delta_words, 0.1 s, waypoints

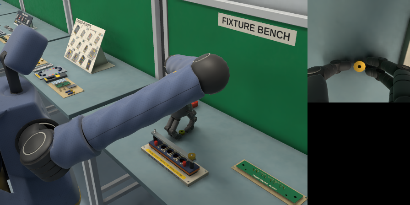R 82 924 1344, 0 100 0, -80 0 -60, 36, tips 0 -30 159, 15 28 160, -15 29 160. Base. Camera 927, -3 49 87, 100 5 0

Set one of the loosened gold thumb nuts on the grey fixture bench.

R up 24 ccw 1 open 1t500500500i500501500m500501500 B500501500
